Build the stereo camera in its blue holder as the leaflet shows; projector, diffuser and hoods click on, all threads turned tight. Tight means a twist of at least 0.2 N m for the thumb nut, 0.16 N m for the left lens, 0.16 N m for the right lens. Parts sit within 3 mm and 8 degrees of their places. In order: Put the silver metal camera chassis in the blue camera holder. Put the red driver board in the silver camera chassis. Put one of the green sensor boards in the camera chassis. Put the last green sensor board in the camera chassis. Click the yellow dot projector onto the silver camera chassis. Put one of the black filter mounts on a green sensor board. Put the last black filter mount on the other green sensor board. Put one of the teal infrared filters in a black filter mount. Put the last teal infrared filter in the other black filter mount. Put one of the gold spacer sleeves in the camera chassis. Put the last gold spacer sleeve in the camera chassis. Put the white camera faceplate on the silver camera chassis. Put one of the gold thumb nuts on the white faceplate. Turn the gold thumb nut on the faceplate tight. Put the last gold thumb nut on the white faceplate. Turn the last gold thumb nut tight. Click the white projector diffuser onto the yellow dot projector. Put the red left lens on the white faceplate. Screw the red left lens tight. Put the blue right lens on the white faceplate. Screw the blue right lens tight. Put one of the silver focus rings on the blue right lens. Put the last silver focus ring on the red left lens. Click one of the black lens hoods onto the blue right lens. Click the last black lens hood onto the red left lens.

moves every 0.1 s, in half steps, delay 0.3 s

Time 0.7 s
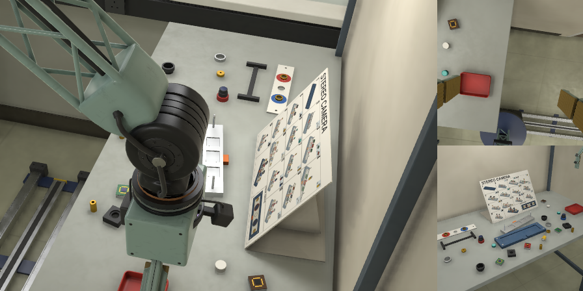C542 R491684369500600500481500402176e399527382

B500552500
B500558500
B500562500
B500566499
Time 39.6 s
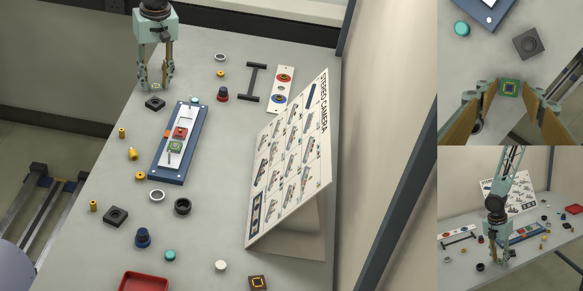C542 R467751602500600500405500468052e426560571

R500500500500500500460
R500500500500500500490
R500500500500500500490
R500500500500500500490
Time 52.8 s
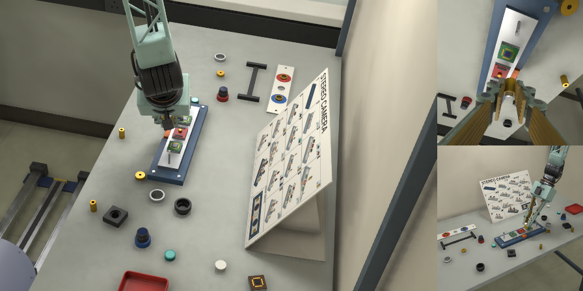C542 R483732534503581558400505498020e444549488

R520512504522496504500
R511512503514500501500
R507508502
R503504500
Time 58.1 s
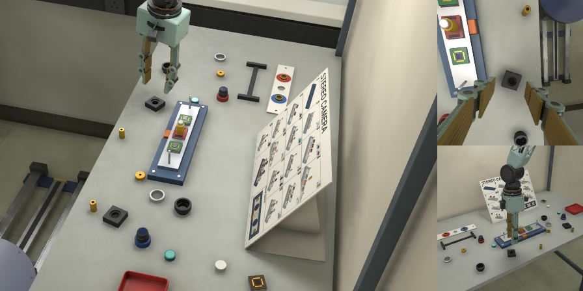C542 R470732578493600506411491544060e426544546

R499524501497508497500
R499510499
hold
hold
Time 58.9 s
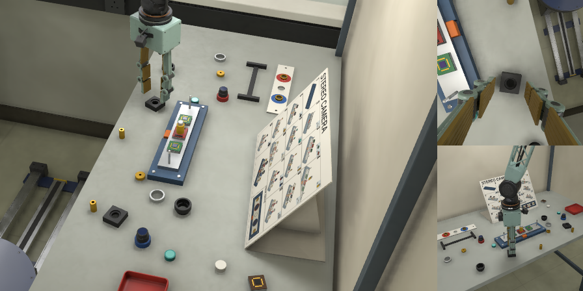C542 R469742580500600500419500559060e428550555

R500530500500502500500
R499534501
R499530501
R500518500
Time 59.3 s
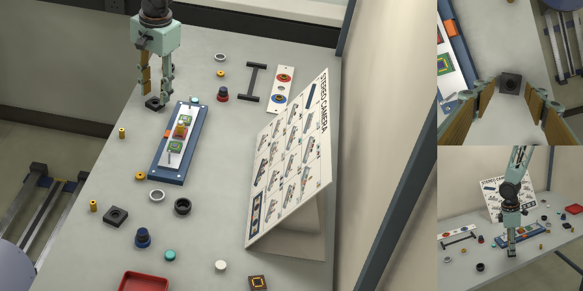C542 R469745580500600500419500559060e429552556

R500508500
hold
hold
R500500500501500499460
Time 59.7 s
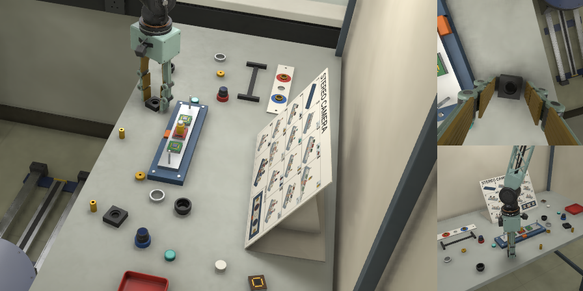C542 R469750581499600500419500559060e432556558

R500500500500500500460
R499500499500500500460
R500500500500500500460
R500500500500500500460
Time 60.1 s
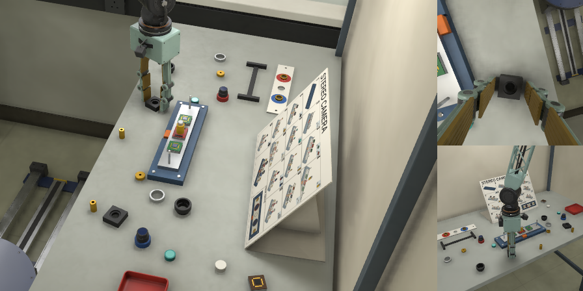C542 R469751581500600500419500559060e432556558

R500500500500500500490
R500500500500500500490
R500500500500500500490
hold
hold
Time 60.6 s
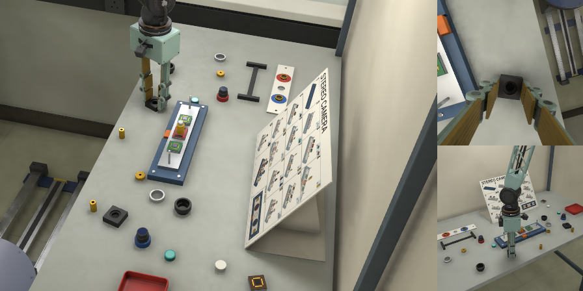C542 R469750581500600500419500559043e432556558

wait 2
R500488500500498500500
R501474499500496500500
R507448490499488501500
R519432480498478504500
R540432458498472507500
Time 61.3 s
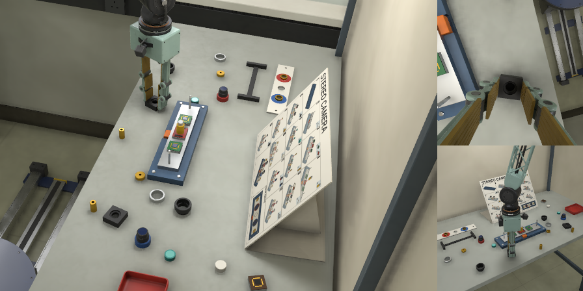C542 R469749581500600500419500558042e431556558

R559450437498470507500
R575474425498468507500
R577492421497468506500
R568506429496472504500
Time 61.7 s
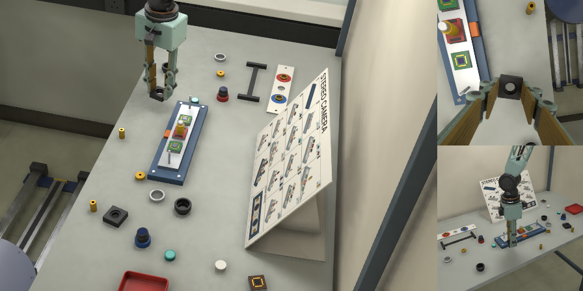C542 R472737576499600499412499547042e427548551

R556514440496478501500
R538516462496484498500
R524518478
R509512492496496496500
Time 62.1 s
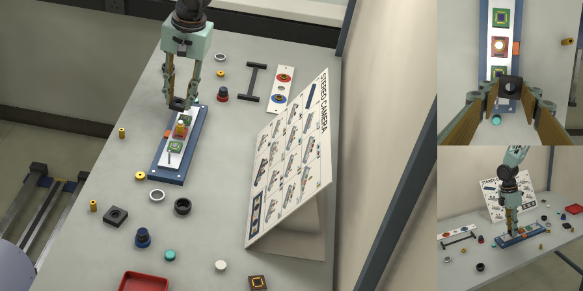C542 R489735560493600498403493525042e435550539

R502504496497498497500
hold
R499500501
hold
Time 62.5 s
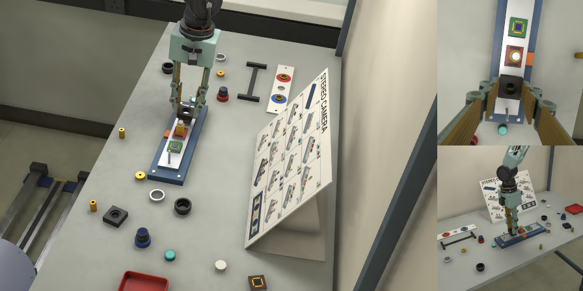C542 R493737556494600496402495519042e440553536

hold
R500506503500502500500
R500512506
R500514506500502500500
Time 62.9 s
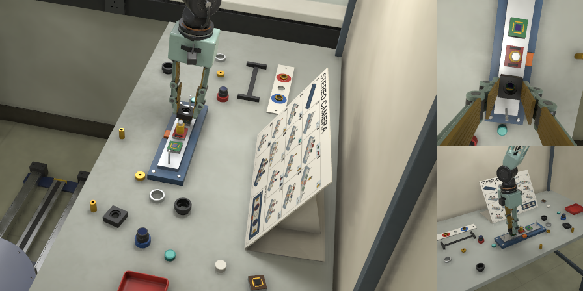C542 R493737556494600496402495519042e439553537

R500510503
R500508500
R500506500
R499504499
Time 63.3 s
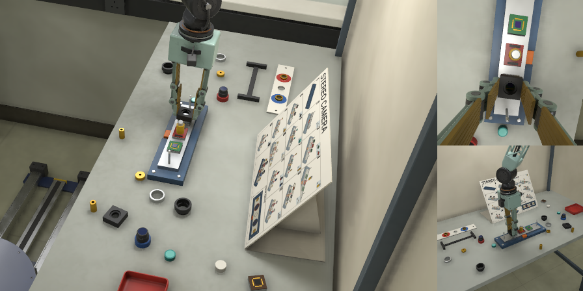C542 R493739557494600496402495520042e440554538

R496502498
R494502497
R494502497
R496502498503500497500
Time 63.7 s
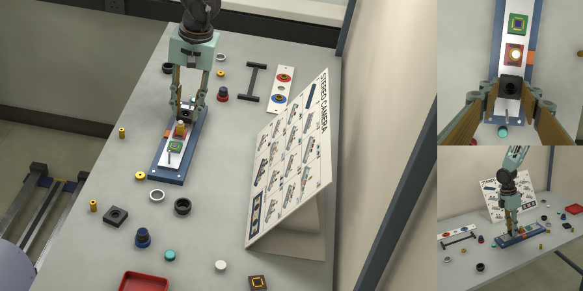C542 R493741556494600496402495520042e441555538

R496502498503500494500
R496504498505500493500
R497506500504500496500
R500508500503502500500
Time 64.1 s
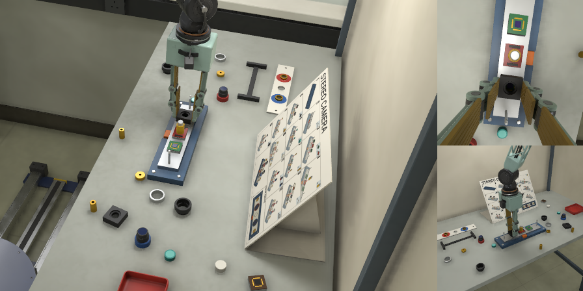C542 R492741556497600497402497520042e440554537

R500510500
hold
hold
R499498501
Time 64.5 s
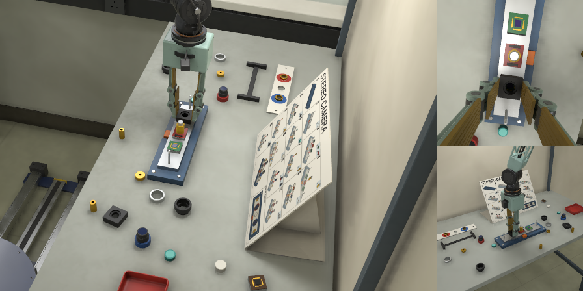C542 R492741556500600499402500520042e439553536

R499488501
R501480499497498506500
R507480496492498512500
R509490498494498511500
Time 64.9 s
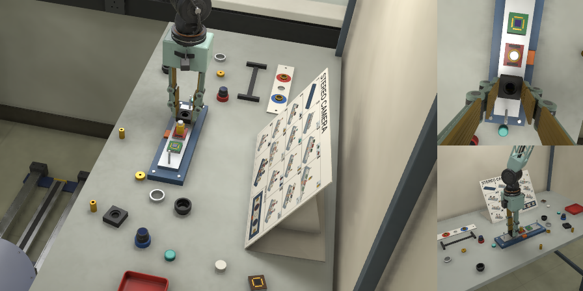C542 R492741556500600499402500521042e439553536

hold
R500498500
hold
R499500501
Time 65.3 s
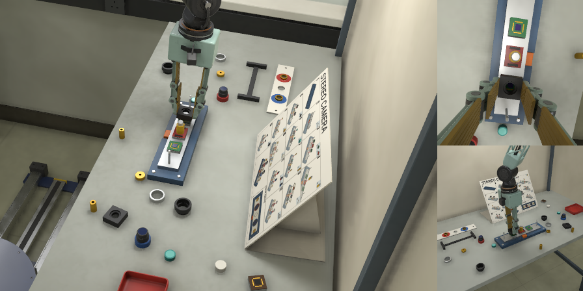C542 R493738556494600496402495519042e439553536

R500506506499500501500
R500512506
R500514506
R499510501
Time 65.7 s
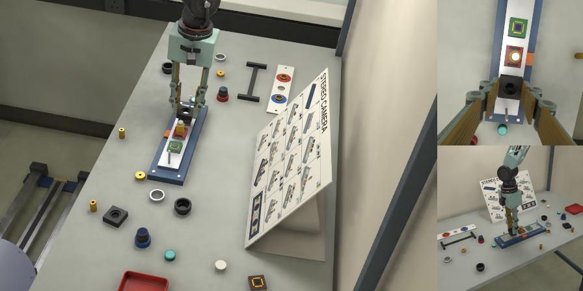C542 R493737556495600496402495519042e439553536

R500508500
R499506499
R499504499
R496502498
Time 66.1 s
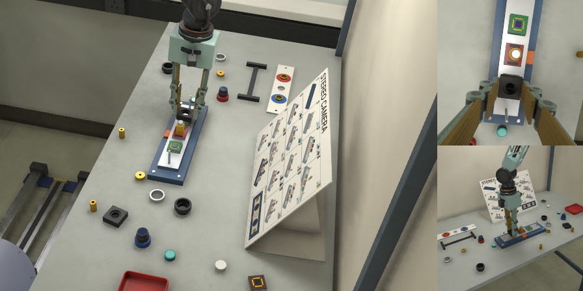C542 R493740557494600495402495519042e441555538

R496502498
R494502497
R494502497503500497500
R496504498503502494500
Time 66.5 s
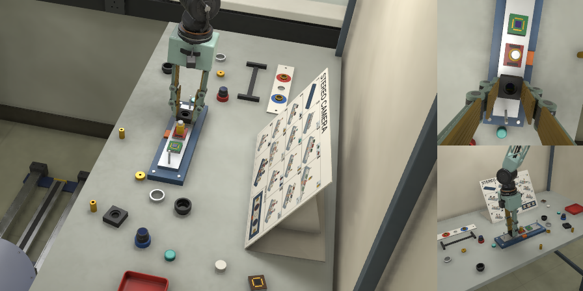C542 R492741556494600496402495519042e441555538

R496504498505502493500
R497506500504500496500
R499508499
R500510500501500501500
